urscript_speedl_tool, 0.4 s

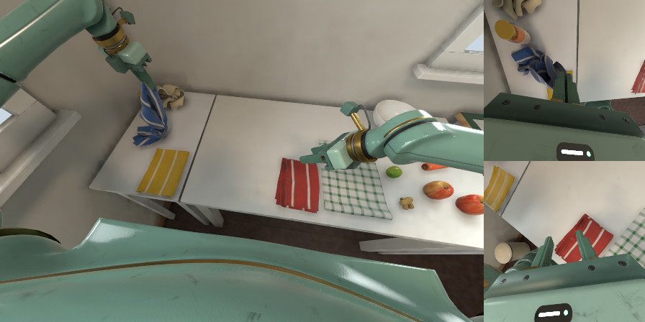R 196 390 245, -42 83 36, 78 12 62, 44. L -289 317 462, 12 98 15, 91 -5 -40, 2. Base. Head 8 60. Camera 604, 0 87 50, 100 0 0

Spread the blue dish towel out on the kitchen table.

speedl(in_tool([0.000, 0.000, 0.000, 0.00, 0.00, 0.00]), a=5) # right
rq_move(152) # right
speedl(in_tool([0.047, 0.087, -0.138, -0.09, 0.05, -0.33]), a=5) # left
rq_move(255) # left
set_base([0.000, 0.000, 0.000])
set_head([0.00, 0.00])
